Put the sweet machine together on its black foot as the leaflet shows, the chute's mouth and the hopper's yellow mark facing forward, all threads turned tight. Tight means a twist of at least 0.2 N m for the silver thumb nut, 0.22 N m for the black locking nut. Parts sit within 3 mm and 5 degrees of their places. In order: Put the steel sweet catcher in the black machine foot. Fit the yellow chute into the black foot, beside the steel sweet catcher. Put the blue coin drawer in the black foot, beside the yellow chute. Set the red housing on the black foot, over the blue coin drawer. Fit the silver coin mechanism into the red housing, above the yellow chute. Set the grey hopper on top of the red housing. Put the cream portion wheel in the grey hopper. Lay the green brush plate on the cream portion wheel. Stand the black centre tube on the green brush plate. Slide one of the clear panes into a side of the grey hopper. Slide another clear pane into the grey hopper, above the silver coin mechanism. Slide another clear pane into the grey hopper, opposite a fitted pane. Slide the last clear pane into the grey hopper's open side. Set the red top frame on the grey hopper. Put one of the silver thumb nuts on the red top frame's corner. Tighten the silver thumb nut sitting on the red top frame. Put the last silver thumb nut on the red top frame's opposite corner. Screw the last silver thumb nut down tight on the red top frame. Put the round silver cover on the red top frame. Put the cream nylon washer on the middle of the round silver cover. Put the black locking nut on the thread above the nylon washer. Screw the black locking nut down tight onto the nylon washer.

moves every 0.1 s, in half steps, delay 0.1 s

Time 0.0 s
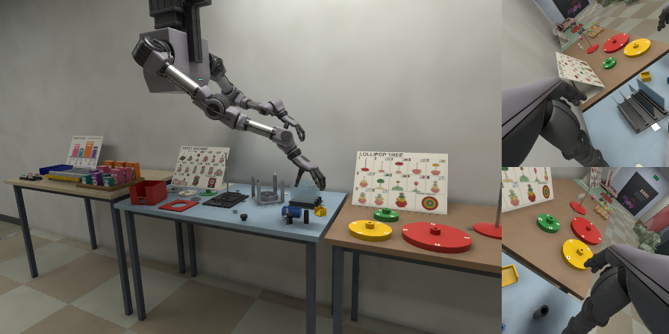C511 R560586562500600500590500456096t515488623i526605624m505606625r484606622l460602603e465499563 L555548676500600500410500544096t515512623i526395624m505394625r484394622l460398603e470484737

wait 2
Lr501511501l500502501
Lr504542494l505524507
Lr505563467l511553495
Lr504551447l512561467
Lr501523457l507539453
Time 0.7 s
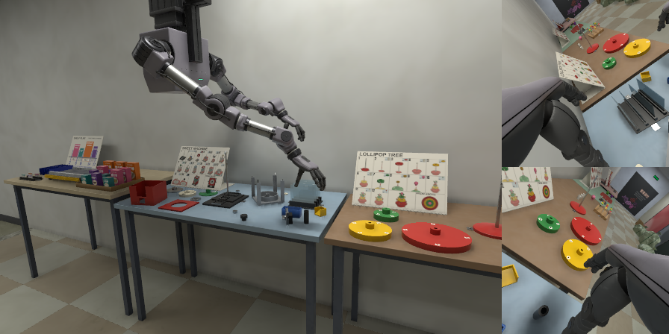C511 R560586562500600500590500456096t515488623i526605624m505606625r484606622l460602603e465499563 L555548676500600500410500544096t515512623i526395624m505394625r489457591l471451598e470484737

Lr500504479l502511465
Lr500501493l499498485
Lr500500495l500499494
R496498481498504500500
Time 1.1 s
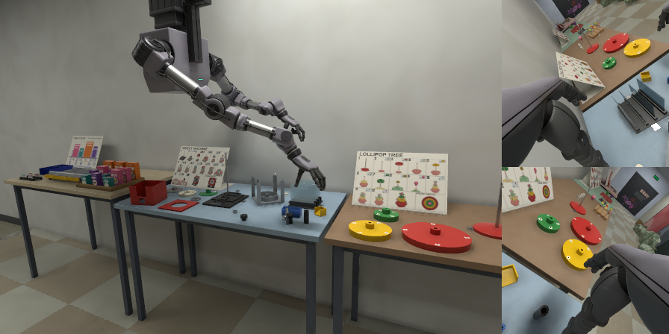C511 R560586562500600500590500456096t515488623i526605624m505606625r484606622l460602603e465499563 L555548676500600500410500544096t515512623i526395624m505394625r489461568l473462562e470484737

R490496454496510501500 Lr500499498
R482494425494516503500
R476490404492520503500
R471486397490522501500
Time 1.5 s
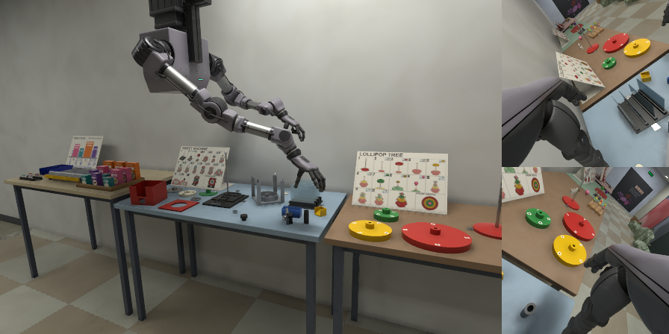C511 R557585550499600497585499448096t515488623i526605624m505606625r484606622l460602603e459504560 L555548676500600500410500544096t515512623i526395624m505394625r489460566l473463560e470484737

R465484398490522501500
R457480399490522503500
R453476401490522503500
R448474406488522502500
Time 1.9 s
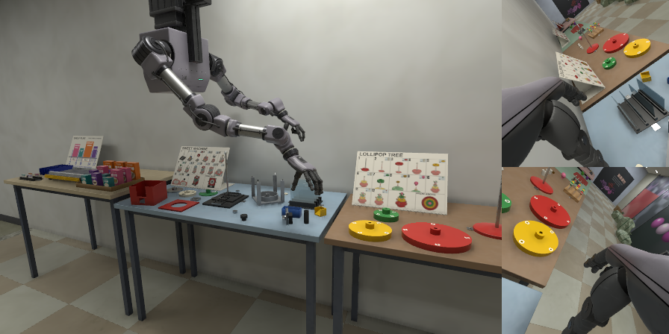C511 R549581528497599490576496435096t515488623i526605624m505606625r484606622l460602603e451511556 L555548676500600500410500544096t515512623i526395624m505394625r489460566l473463560e470484737

R443470410488522502500
R441466415490520503500
R436462421490520503500
R429456426488520502500
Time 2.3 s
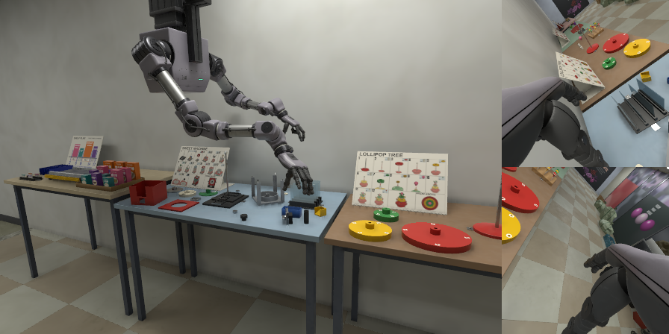C511 R534573507493598482564491423096t515488623i526605624m505606625r484606622l460602603e441517552 L555548676500600500410500544096t515512623i526395624m505394625r489460566l473463560e470484737

R426452432488520500500
R425448440488520500500
R423444443488518500500
R420442453490518501500
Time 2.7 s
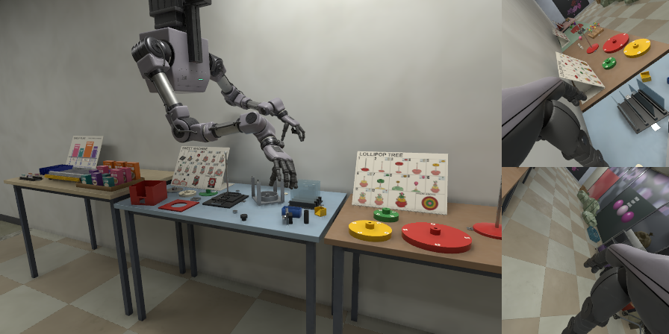C511 R518561493490596475552484416096t515488623i526605624m505606625r484606622l460602603e429522549 L555548676500600500410500544096t515512623i526395624m505394625r489460566l473463560e470484737

R418440461490518501500
R417436471488516498500
R414432478488514498500
R417434487490514499500
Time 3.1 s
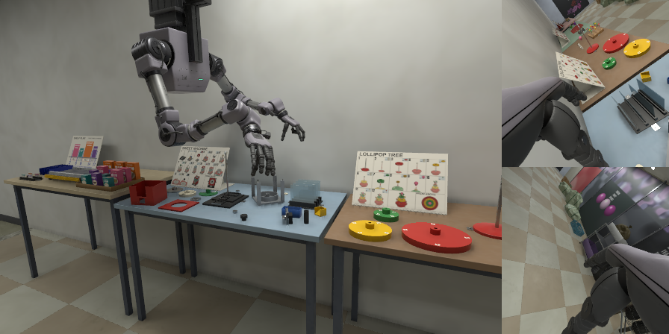C511 R500548487489594469542476412096t515488623i526605624m505606625r484606622l460602603e417525545 L555548676500600500410500544096t515512623i526395624m505394625r489460566l473463560e470484737

R418430495490512499500
R429440501492510499500
R443454504494508499500
R465472503
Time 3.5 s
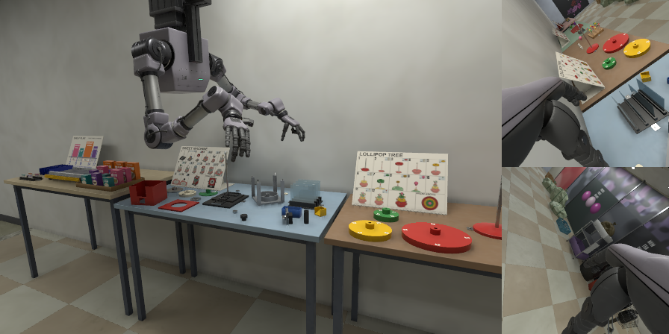C511 R486536486488593465535471411096t515488623i526605624m505606625r484606622l460602603e405526542 L555548676500600500410500544096t515512623i526395624m505394625r489460566l473463560e470484737

R486488500498502502500
hold
R502500500
hold
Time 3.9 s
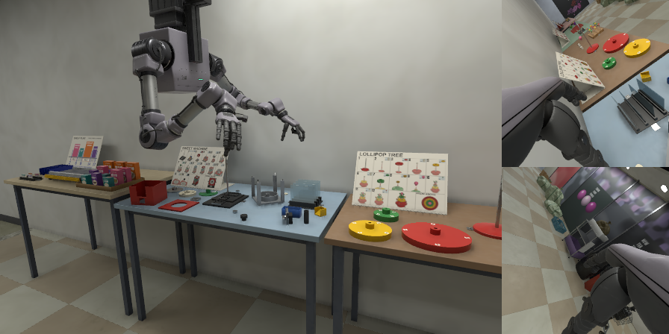C511 R483533486487592463534469411096t515488623i526605624m505606625r484606622l460602603e404526542 L555548676500600500410500544096t515512623i526395624m505394625r489460566l473463560e470484737

B500498503
B502493511
B504486521
B506480532
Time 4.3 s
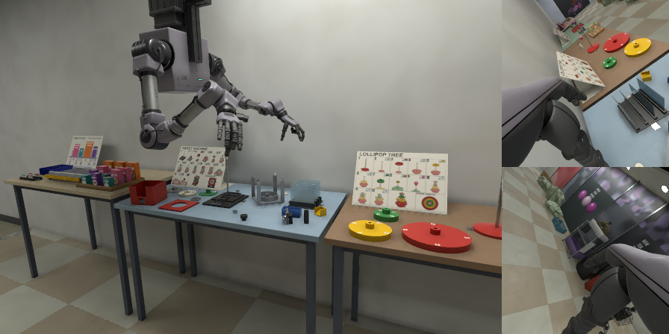C511 R486534486488592463537470412096t515488623i526605624m505606625r484606622l460602603e406526539 L553548678500600500409500541096t515512623i526395624m505394625r489460566l473463560e466484736

B508473543
B510467552
B511462559
B513458567
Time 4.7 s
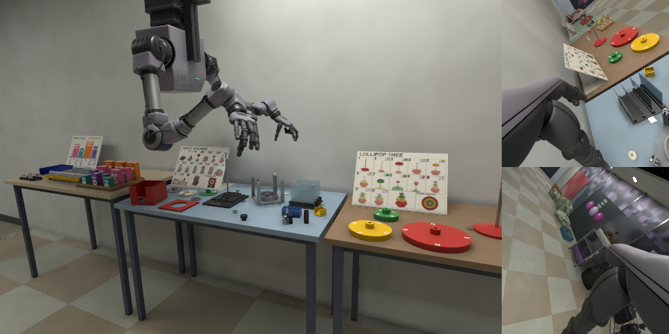C511 R500534484493592462547469417096t515488623i526605624m505606625r484606622l460602603e416526525 L543548683500600500405500530096t515512623i526395624m505394625r489460566l473463560e446484728

B515454574
B516451577
B516450579
B516450580
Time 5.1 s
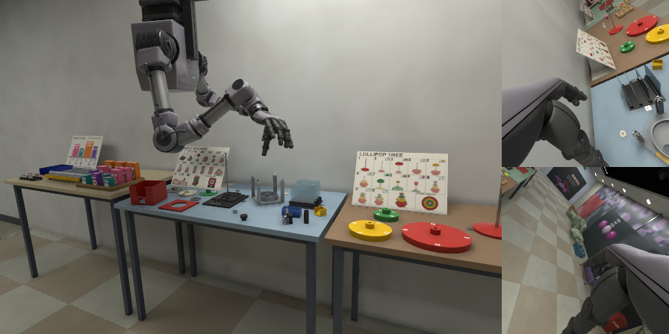C511 R526533485501592461564469430096t515488623i526605624m505606625r484606622l460602603e435526506 L524548688500600499400500508096t515512623i526395624m505394625r489460566l473463560e418483711

B516450580
B516451579
B516452576
B515455572
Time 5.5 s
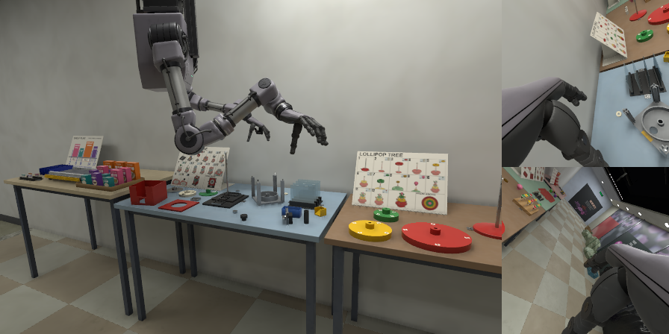C511 R551534493510592462579470447096t515488623i526605624m505606625r484606622l460602603e458526492 L502548690500600499401500485096t515512623i526395624m505394625r489460566l473463560e395484688

B513459565
B510465557
B509470548
B507474541
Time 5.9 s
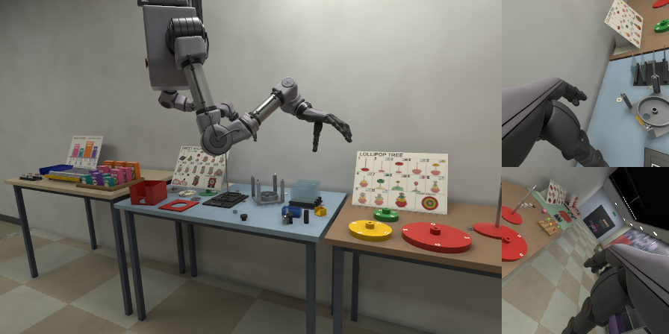C511 R572534504518592465588470464096t515488623i526605624m505606625r484606622l460602603e478526485 L483548687500600499406500465096t515512623i526395624m505394625r489460566l473463560e381484667

B505481530
B503488519
B502494509
hold
